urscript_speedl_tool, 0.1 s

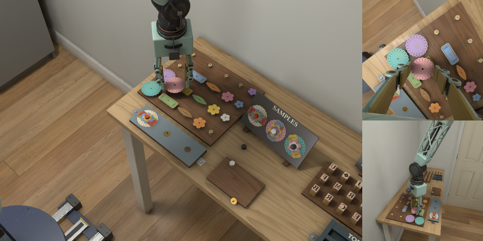R -34 1117 965, 1 100 2, 100 -1 10, 68. Base. Camera 1185, -1 81 58, 100 1 0

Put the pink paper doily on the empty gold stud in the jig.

speedl(in_tool([-0.199, -0.055, -0.006, -0.03, 0.03, -0.16]), a=5)
rq_move(161)
set_base([0.000, 0.000, 0.00])
